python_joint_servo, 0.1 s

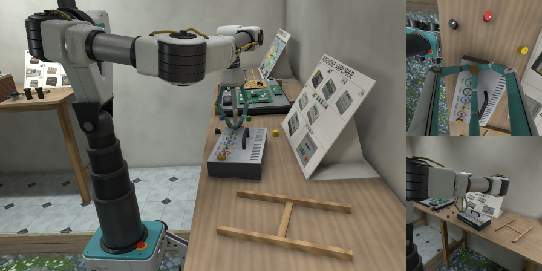R joints 83 22 -87 93 -99 90 -87, 484 30 70, 0 0 -100, 93 -38 0, 18, tips 0 -15 198, 14 8 199, -12 8 199. Torso joints 337. Base. Camera 549 -999 471, -16 91 -38, 99 13 -9
arm.servo_j([1.453, 0.381, -1.514, 1.630, -1.729, 1.577, -1.512])
arm.gripper.move(0.018)
arm.move_thumb(0.000, -0.015, 0.198)
arm.move_index(0.014, 0.008, 0.199)
arm.move_middle(-0.012, 0.008, 0.199)
torso.move(0.337)
base.move(0.000, 0.000, 0.000)

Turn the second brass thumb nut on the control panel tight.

arm.servo_j([1.428, 0.381, -1.481, 1.629, -1.749, 1.600, -0.847])
arm.gripper.move(0.003)
arm.move_thumb(0.000, 0.001, 0.193)
arm.move_index(-0.009, -0.005, 0.189)
arm.move_middle(0.008, -0.006, 0.189)
